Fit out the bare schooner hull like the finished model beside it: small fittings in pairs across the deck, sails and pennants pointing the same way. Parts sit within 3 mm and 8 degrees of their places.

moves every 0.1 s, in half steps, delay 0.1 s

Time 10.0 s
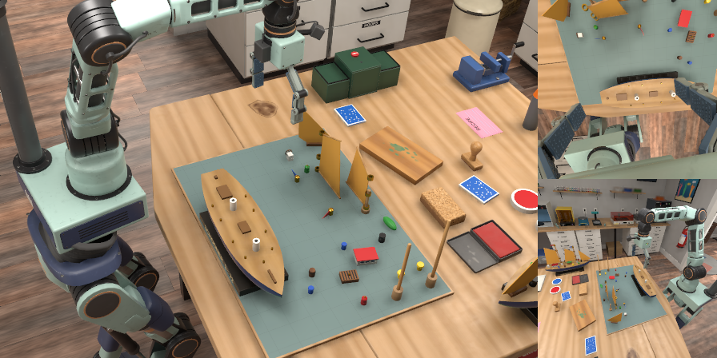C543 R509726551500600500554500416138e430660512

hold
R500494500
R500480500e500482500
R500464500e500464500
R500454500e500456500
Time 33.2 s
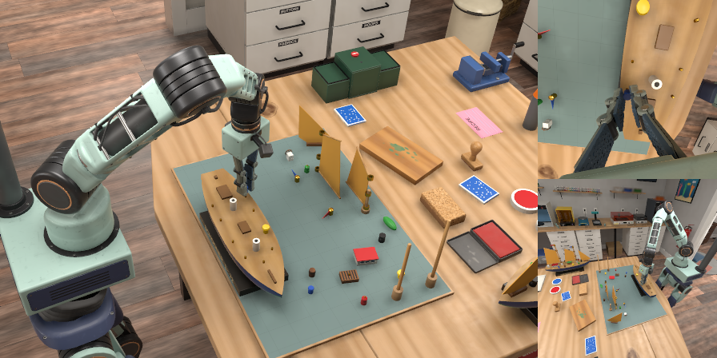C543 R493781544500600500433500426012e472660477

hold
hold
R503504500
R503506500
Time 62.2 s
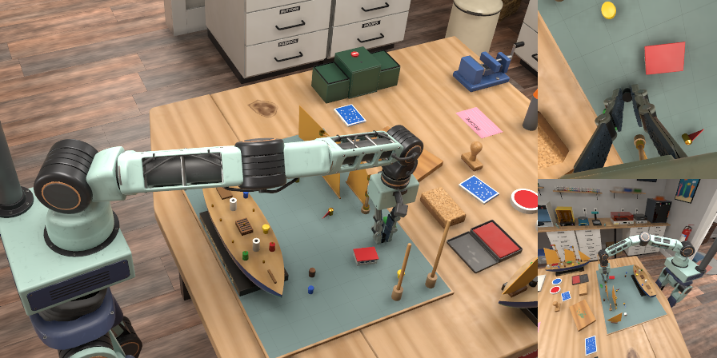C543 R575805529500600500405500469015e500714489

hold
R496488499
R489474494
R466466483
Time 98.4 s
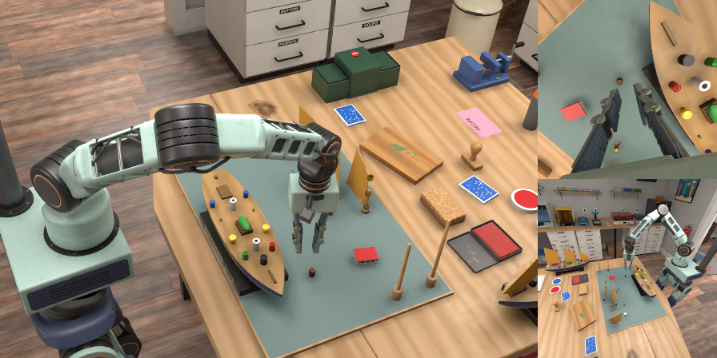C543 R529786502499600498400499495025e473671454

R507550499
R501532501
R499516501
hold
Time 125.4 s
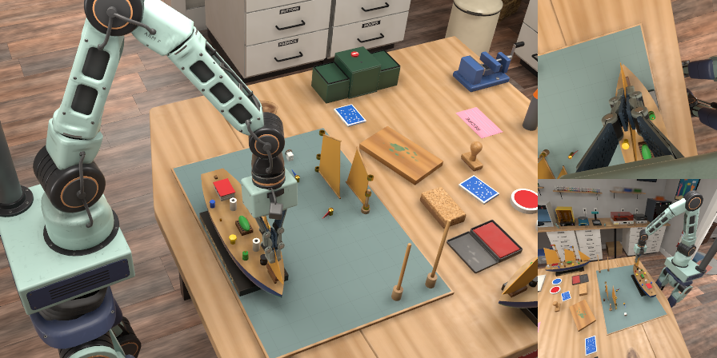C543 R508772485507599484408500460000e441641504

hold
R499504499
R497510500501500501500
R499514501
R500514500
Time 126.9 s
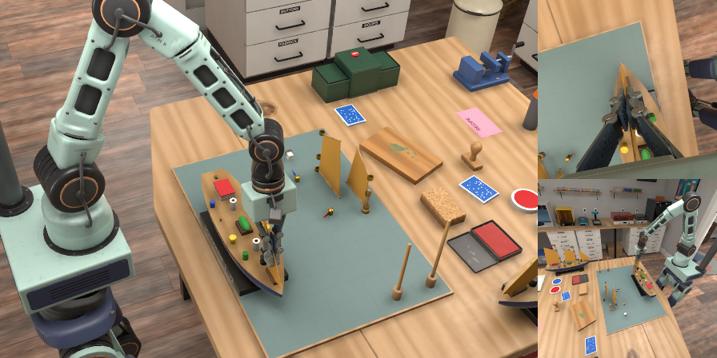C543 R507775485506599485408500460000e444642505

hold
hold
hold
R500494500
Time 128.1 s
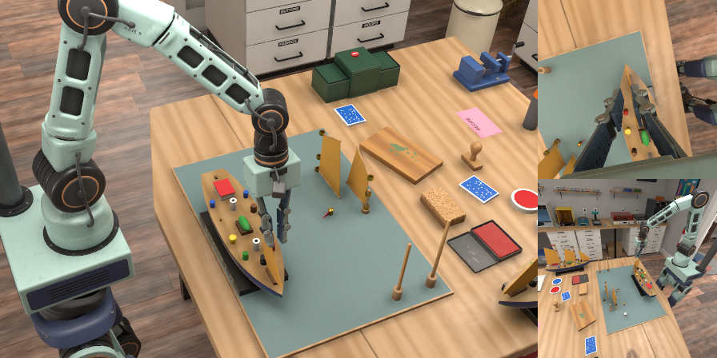C543 R510757485507599485408500460016e432637499

R586496505500504500500
R599500504500504500500
R602502504500504500500
R602500504500504500500
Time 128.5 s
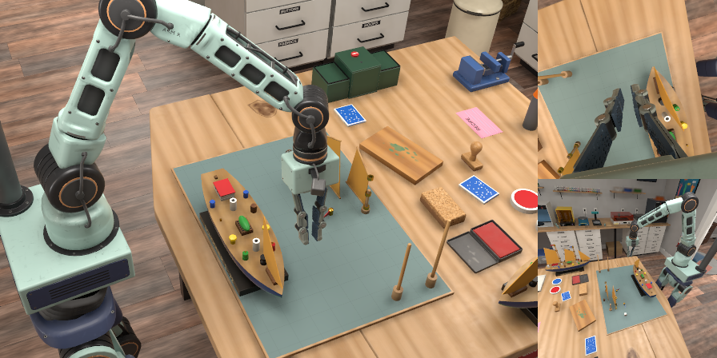C543 R529757485506599485407500462016e446643505

R602498504499504499500
R602500504500504497500
R600500505500504497500
R600498502500504497500
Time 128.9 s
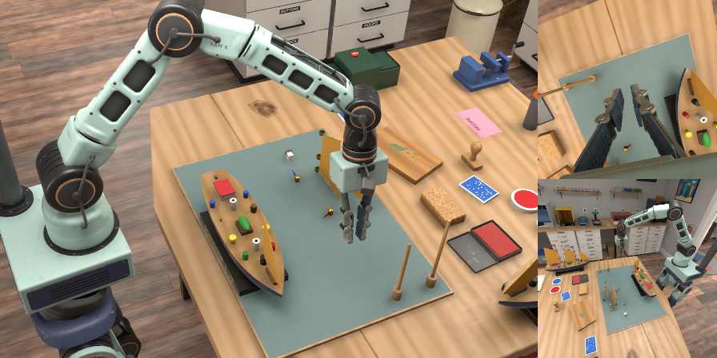C543 R551757486505599484406499465016e464654509

R600500502500504497500
R595500502
R579502504500502497500
R558506502500502497500
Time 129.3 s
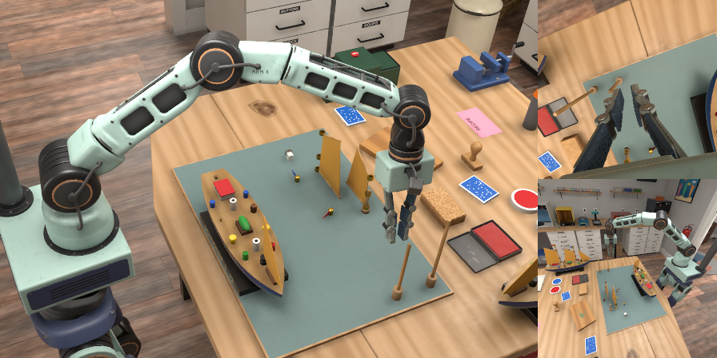C543 R572757487504599484405499468016e481670508

R533510502
R514510500
R504506501
hold
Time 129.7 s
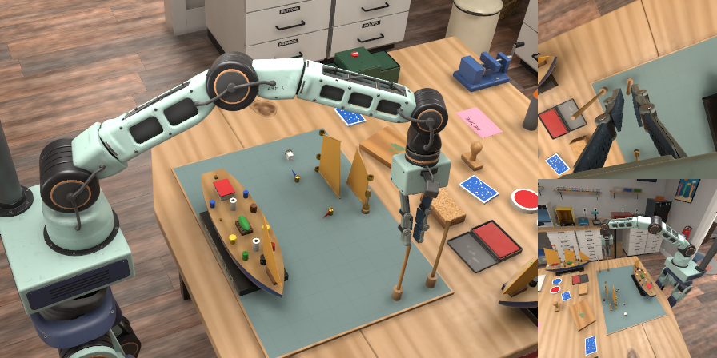C543 R578759487505599484405499469016e487680506

hold
R500498500
hold
hold
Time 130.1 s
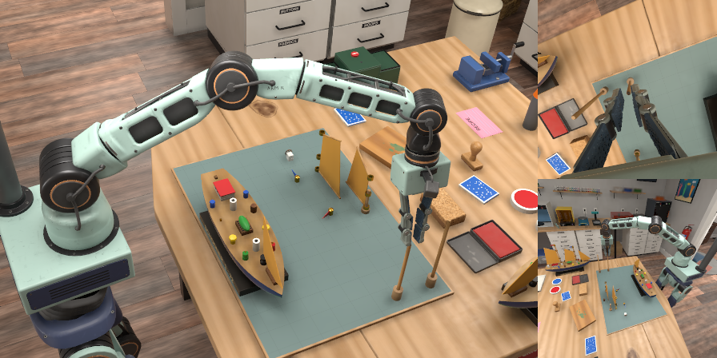C543 R578759487505599484405500468016e487679506

R500518500
R500540500
R500566500
R500582500
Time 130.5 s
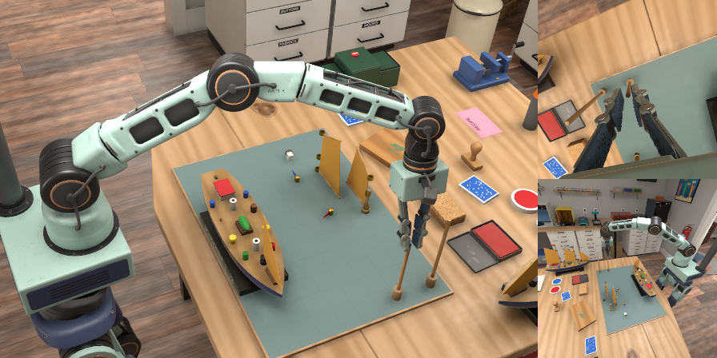C543 R578765487505599484405500468016e488680506

R500588500
R500584500
R500566500
R499544499
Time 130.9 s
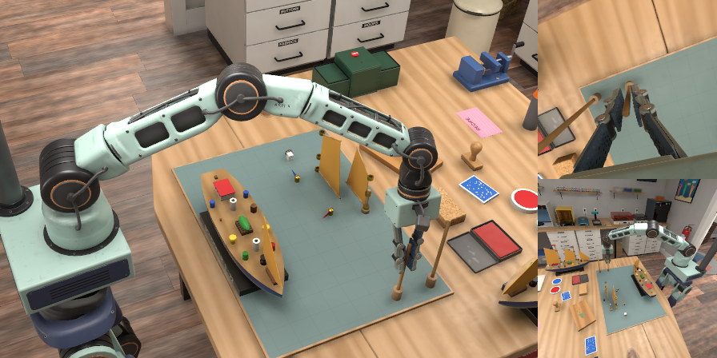C543 R578783487505599484405500468016e491687507

R500520500
R500506500
hold
R500500500500500500484
hold
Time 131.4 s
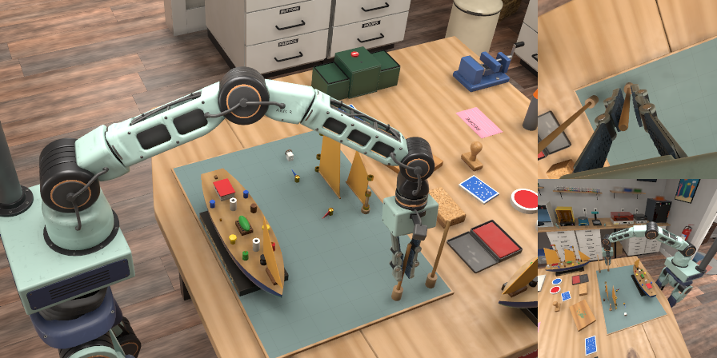C543 R578788487505599484405500469016e492689508

hold
hold
hold
hold
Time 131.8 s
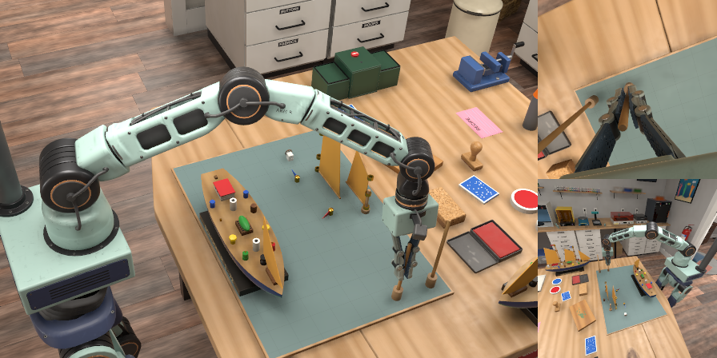C543 R578788487505599484405500469007e492689508

hold
hold
R500480500
R500460500
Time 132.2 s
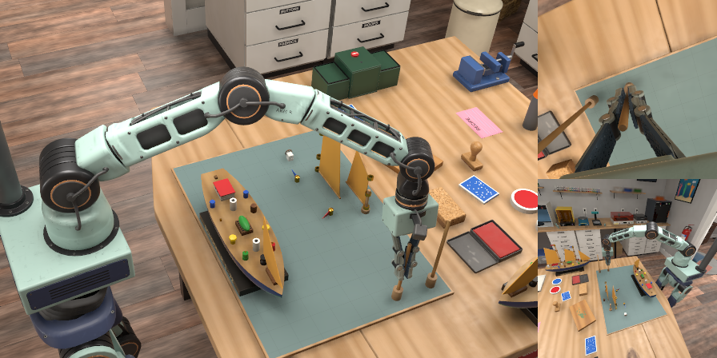C543 R578788487505599484405500469006e492689508

R497452500
R493458501
R469466505500504500500
R440470511499506501500
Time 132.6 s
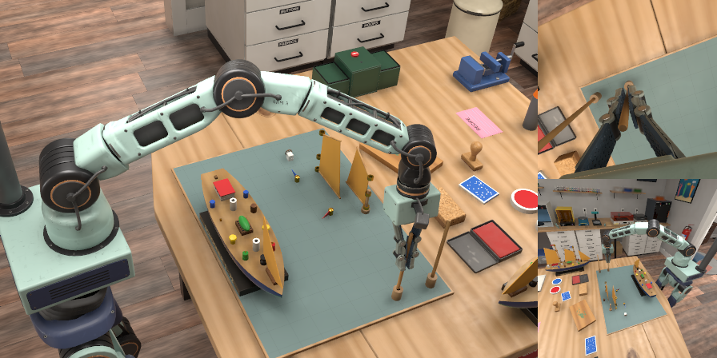C543 R577779487505599484405500468006e489684508

R419472518499508501500
R405472520500510503500
R401474519500510503500
R399474520500510503500
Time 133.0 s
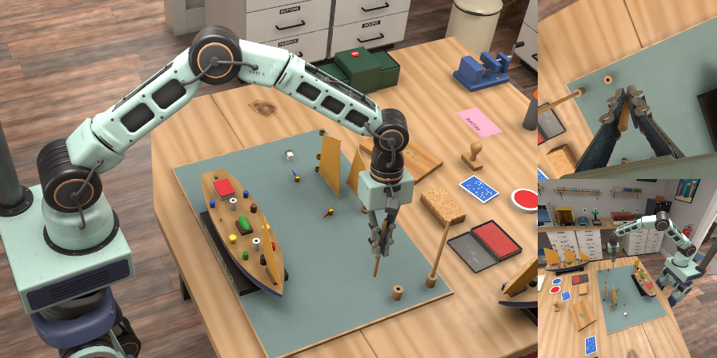C543 R561772491505599484403500474006e478668513

R402474520499510501500
R404474519499510501500
R402474520500510503500
R402472520500510503500
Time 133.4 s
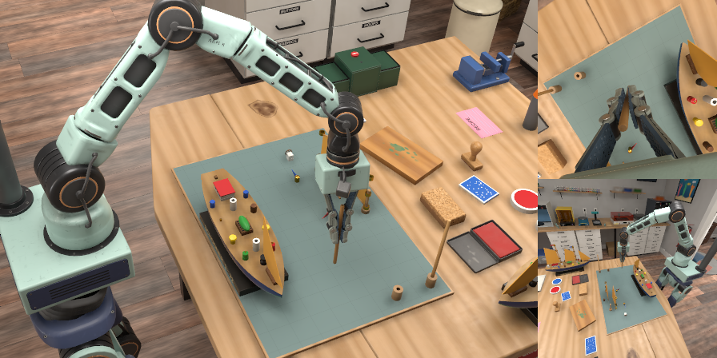C543 R539767495504598483402501481006e460654516

R402472520500510503500
R401474519500510503500
R404474519500508503500
R409476519500508503500
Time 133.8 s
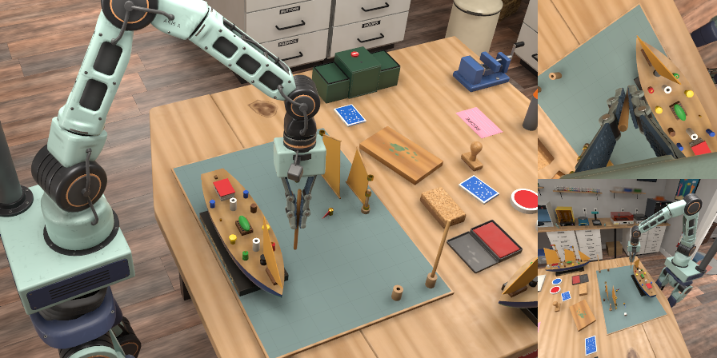C543 R518761500502599483401500488006e442643513

R423482516500508503500
R443490511499506501500
R469502505499504501500
R489512503
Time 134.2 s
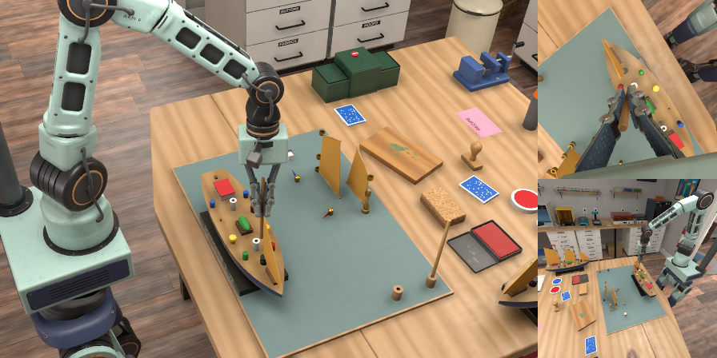C543 R501757503501599483400500493006e428637504

R499512501
hold
hold
hold
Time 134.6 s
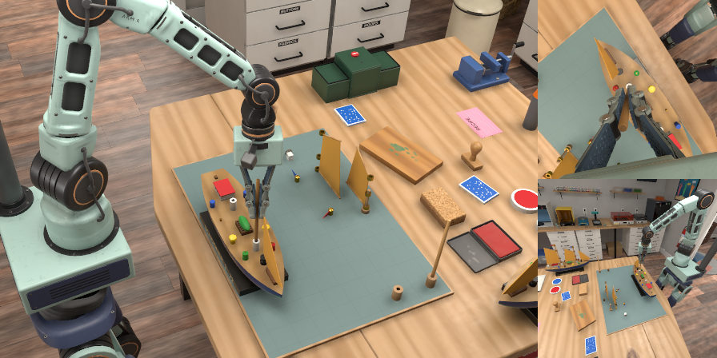C543 R499759503500599483400499494006e429637505

hold
R501504501
R501508501
R500510500
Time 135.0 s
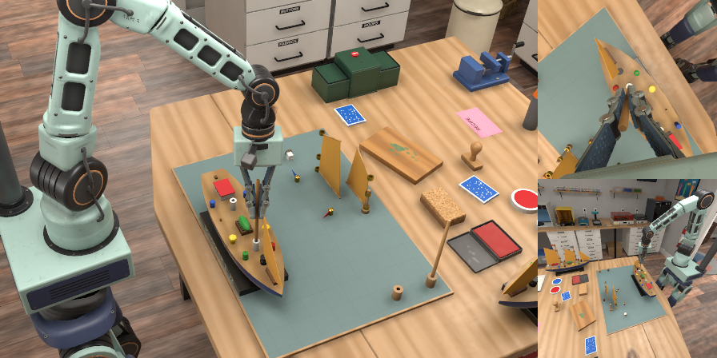C543 R499759503501599483400500494006e429637505

R500512500
R499512501
R500512500
R500510500499500499500
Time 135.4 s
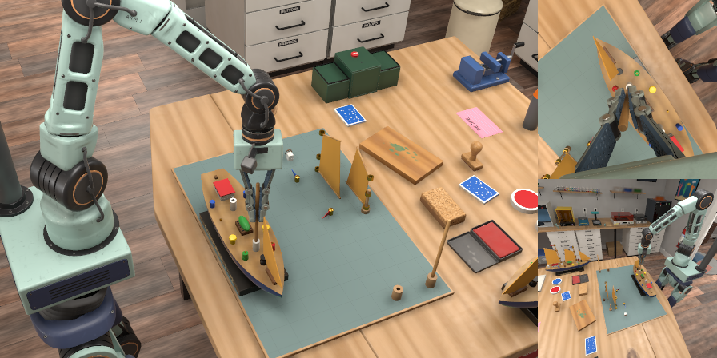C543 R499762504500599483400500494006e430638507

R500510500
R500510500
R500512500
R500512500
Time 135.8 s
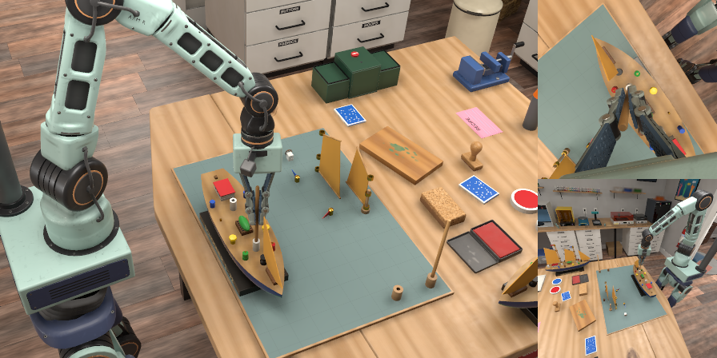C543 R499764504501598482400500494006e431638508

R500512500
R500510500
R500510500
R500510500
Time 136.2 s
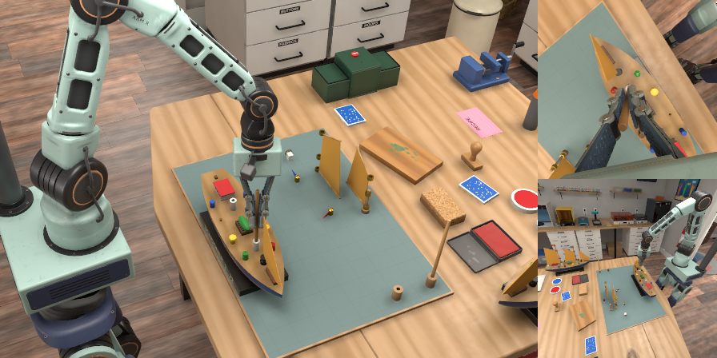C543 R499767504501598482400500494006e433639510

hold
hold
R500500500
hold
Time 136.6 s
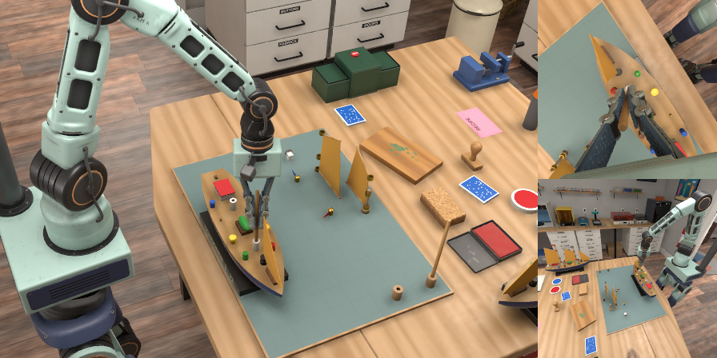C543 R499767504501598482400500494006e433639510

hold
hold
R500500500500500500510
R500500500500500500509
hold
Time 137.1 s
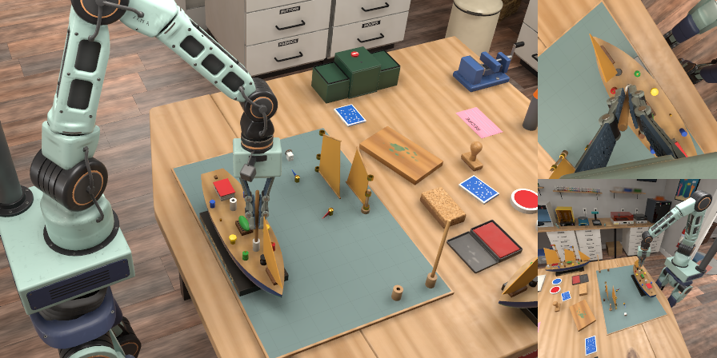C543 R499767504501598482400500494010e433639510

hold
R500496500
R500480500
R500456500
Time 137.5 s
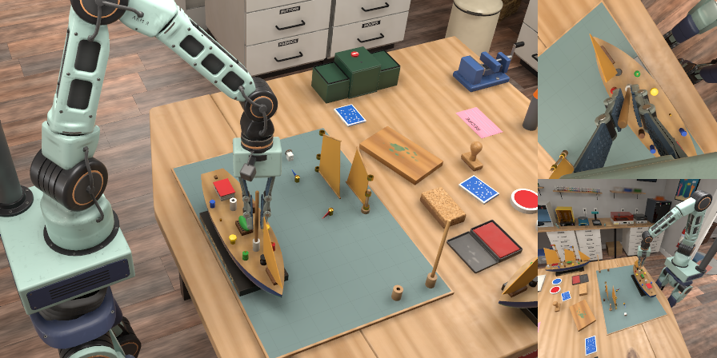C543 R499766504501598482400500494016e433639510

R500428500
R500406500
R501398499
R506406503501500501500
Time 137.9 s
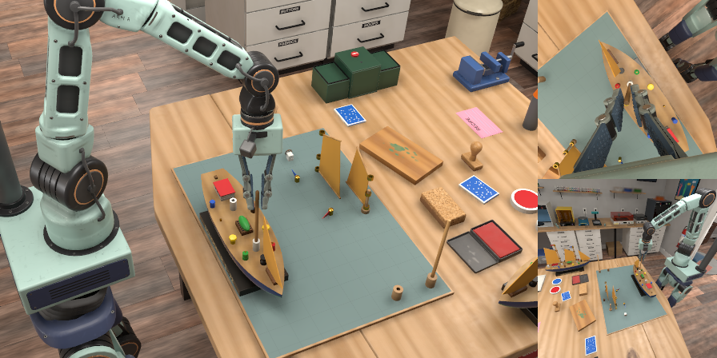C543 R499749504502598483400501494016e425636501

R524424516506498503500
R541454530511494503509
R562494546514492503500
R576524555520490503500
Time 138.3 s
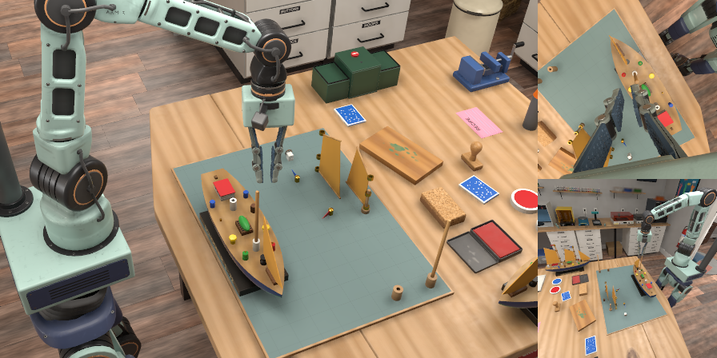C543 R505735508501599489400500491020e423635497

R579542557521488504500
R577546556521488502500
R577548556521488502500
R576548555523488503500
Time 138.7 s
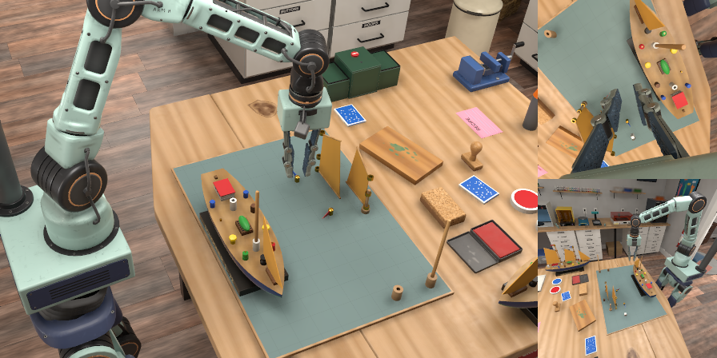C543 R522744520498600504402499483025e439641511

R577550556523488503500
R577550556523490503500
R576550557523490503500
R577550556523488503500
